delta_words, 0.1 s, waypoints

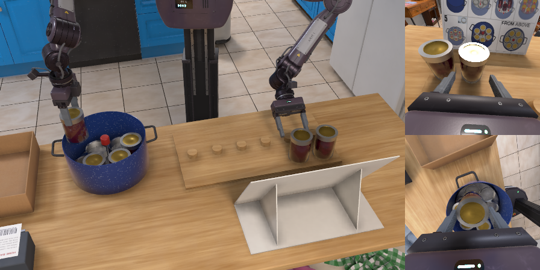R -438 860 1106, 0 100 0, 4 0 100, 73. L 297 1033 1196, 17 51 -84, -98 0 -20, 80. Base. Camera 1115, -2 66 75, 100 3 0

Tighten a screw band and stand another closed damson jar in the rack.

R right 1 down 20 away 1 cw 1 close 10 L right 3 down 5 near 7 tipaway 0 B500500500
